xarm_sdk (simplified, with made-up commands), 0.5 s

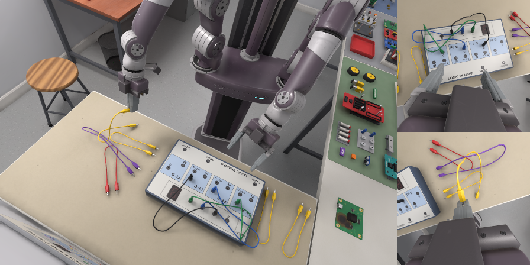R 374 -392 169, 28 -3 -96, -45 -89 -10, 2. L 470 12 181, 44 -32 -84, -59 -81 0, 90. Base. Camera 844 -139 806, -56 -1 -83, -20 97 12
right.set_servo_cartesian([374.0, -392.3, 168.6, -174.0, -15.3, -28.4])
right.set_gripper_position(22)
left.set_servo_cartesian([470.0, 11.6, 180.9, 179.9, -32.8, -36.1])
left.set_gripper_position(814)
base.move(0.0, 0.0, 0.0)

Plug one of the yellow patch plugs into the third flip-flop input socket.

right.set_servo_cartesian([409.6, -413.4, 303.1, -167.7, -47.4, -29.1])
right.set_gripper_position(0)
left.set_servo_cartesian([467.4, -35.8, 178.2, 180.1, -34.8, -40.2])
